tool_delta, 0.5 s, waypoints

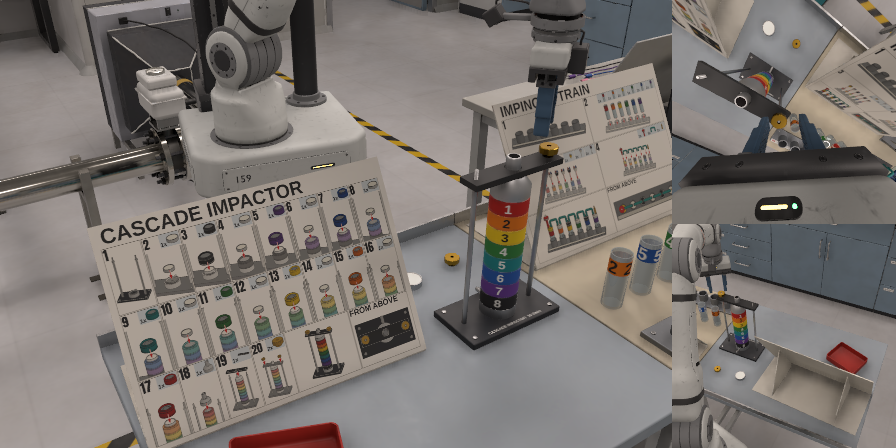R 291 369 910, 0 100 0, 39 0 92, 42. Base. Camera 683, -2 51 86, 100 3 0

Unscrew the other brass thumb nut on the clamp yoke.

R488492500500500500500 B500500500
